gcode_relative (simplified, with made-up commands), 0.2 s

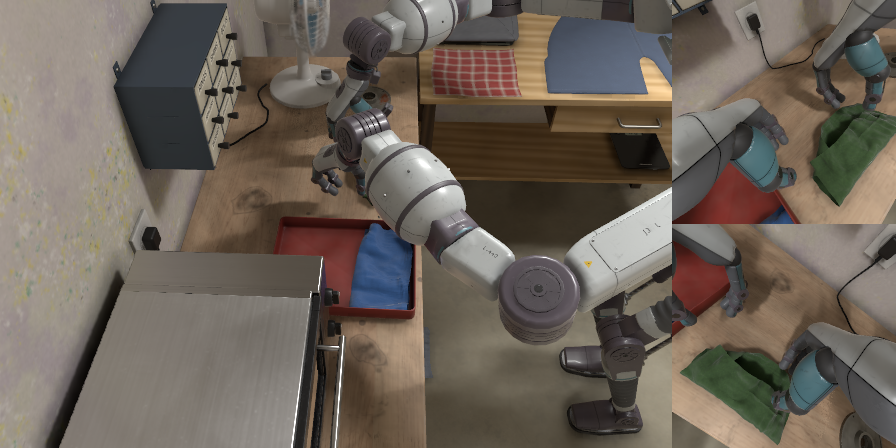R 780 -173 898, -41 2 -91, 91 11 -41, 42, tips 21 27 154, 30 89 155, 6 89 154. L 800 4 904, -25 -13 -96, -91 38 19, 45, tips 21 -26 153, 30 -91 155, 6 -91 155. Base. Camera 700 984 1855, 9 -67 -74, -100 -9 -4

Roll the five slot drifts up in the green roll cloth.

T1 G91 G1 X-6.3 Y10.8 Z-2.1 A-2.3 B0.9 C-1.2 S42.1
T2 G91 G1 X2.0 Y3.9 Z0.6 A0.4 B-0.8 C-3.9 S44.6
